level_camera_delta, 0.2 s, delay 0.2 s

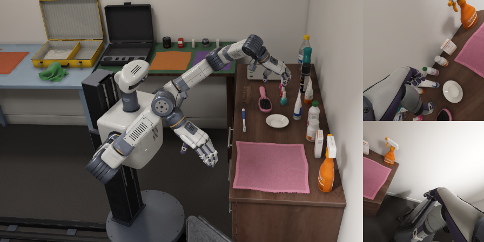R -16 915 1034, 0 100 0, 88 0 -47, 96, tips 15 -12 123, 21 106 124, 4 106 125, -13 107 122, -28 104 102. L 341 985 1570, 6 96 28, -95 -3 31, 63, tips 15 -8 124, 21 -85 126, 4 -87 125, -12 -86 122, -27 -89 109. Base. Camera 1240, -5 60 80, 100 8 0

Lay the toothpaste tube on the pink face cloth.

R500500500 L562516551527484491484t499496500i500504499m500504500r500503500l500504500
